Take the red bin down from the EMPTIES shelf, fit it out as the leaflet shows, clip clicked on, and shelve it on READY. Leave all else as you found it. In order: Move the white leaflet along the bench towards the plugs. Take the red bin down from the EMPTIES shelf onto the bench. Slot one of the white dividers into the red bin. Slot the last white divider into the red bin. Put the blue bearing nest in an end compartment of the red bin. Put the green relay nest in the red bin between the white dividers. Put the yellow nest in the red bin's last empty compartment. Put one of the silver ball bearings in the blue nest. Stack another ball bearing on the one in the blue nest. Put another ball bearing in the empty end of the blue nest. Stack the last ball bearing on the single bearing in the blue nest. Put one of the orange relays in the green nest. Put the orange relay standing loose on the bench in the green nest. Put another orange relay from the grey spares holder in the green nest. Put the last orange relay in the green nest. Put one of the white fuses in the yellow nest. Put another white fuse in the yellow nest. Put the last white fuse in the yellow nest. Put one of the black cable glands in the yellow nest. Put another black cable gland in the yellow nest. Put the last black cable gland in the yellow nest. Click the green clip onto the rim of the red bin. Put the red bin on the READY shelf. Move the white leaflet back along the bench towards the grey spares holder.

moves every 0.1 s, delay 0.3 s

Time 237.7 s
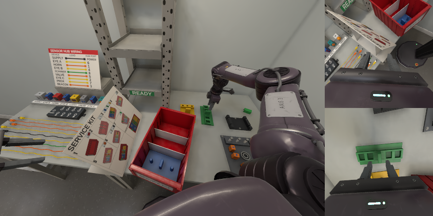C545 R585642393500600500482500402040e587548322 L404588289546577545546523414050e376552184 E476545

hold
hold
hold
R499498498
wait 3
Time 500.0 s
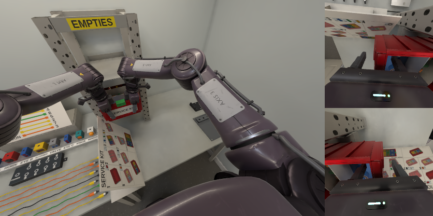C545 R452624374482598497543505410076e520537324 L425624362510599510460495591075e420538278 E476545

R511465493 L500465487
R509468494 L500468489
R507476496 L499476492
R505485497 L499485495
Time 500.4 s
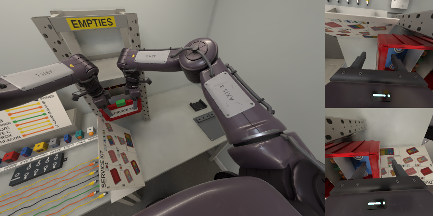C545 R455613372482598498543506410076e526530324 L425613358510599510459495591075e417530274 E476545

R503492498 L500491497
R501496498
hold
hold
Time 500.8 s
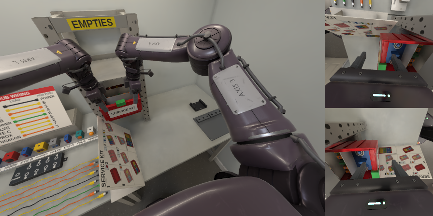C545 R458602371482598498543506410076e529524323 L424602356510599510459495591075e416524272 E476545

hold
hold
L500500497
R502500497 L500500496
hold
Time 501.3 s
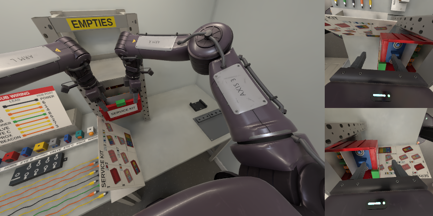C545 R458601371483598497543505410076e529524322 L425601356510599510460495591075e416524271 E476545

hold
hold
R519502490500500505500 L501496497
R536505481499500510500 L501493497
R546504478499500512500e578506506 L504493498
